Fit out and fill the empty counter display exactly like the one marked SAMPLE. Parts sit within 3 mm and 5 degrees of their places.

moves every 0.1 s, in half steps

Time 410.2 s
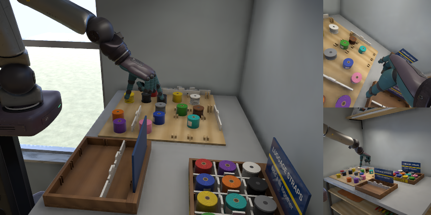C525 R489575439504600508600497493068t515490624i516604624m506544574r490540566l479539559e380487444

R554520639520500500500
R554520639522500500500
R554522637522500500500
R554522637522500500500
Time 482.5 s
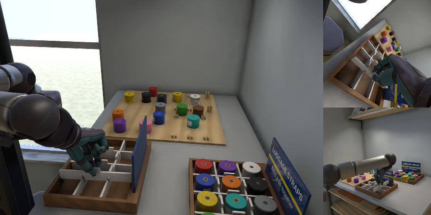C525 R461598374529596502503497600002t515537625i524555625m507554626r490541560l479539555e368554379

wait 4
R498498502
R498496502
hold
R498498502
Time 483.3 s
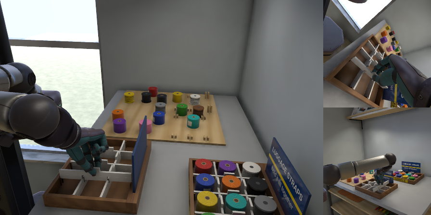C525 R461598374529596502503497600002t515537625i524555625m507554626r490541560l479539555e368554379

R498500502
R498502502
R498504500498502500500
hold
R498502500
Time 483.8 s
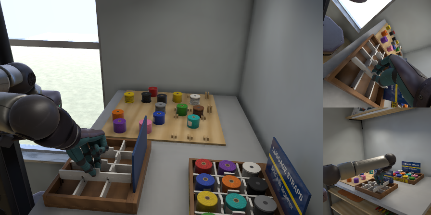C525 R461599374529596502504497600002t515537625i524555625m507554626r490541560l479539555e367554379

R500502502
hold
R500502504500498500500
hold
